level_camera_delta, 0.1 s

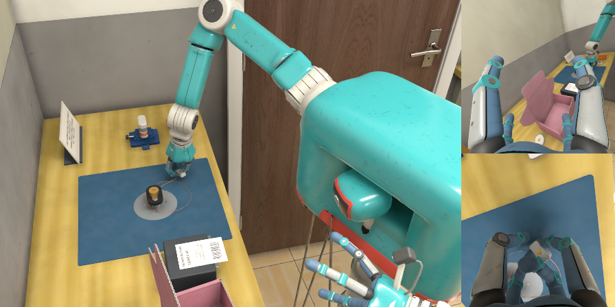R -152 968 1125, -12 99 13, 64 17 -75, 0, tips 0 -27 123, 13 0 121, 0 -17 79, -13 0 121. L 134 614 461, -86 7 51, 44 -42 80, 126, tips 0 73 123, 73 0 123, 0 -73 123, -73 0 123. Base. Camera 996, 0 62 78, 100 0 0

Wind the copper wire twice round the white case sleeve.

R530499476495483495500t500501500i484500490m500500500r517500490 L500500500 B500500500
